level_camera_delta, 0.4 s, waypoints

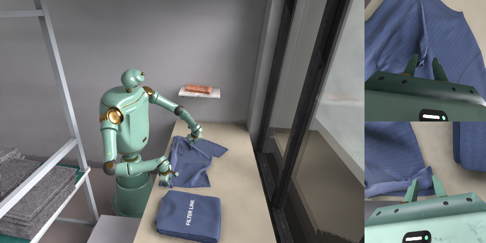R -83 1022 1081, 16 94 28, -22 32 -92, 36. L 90 1019 1530, -13 90 42, 95 0 30, 37. Base. Camera 1877, 0 47 88, 100 -1 0

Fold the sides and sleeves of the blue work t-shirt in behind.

R501526507483500504497 L493532503500500500500 B500500500
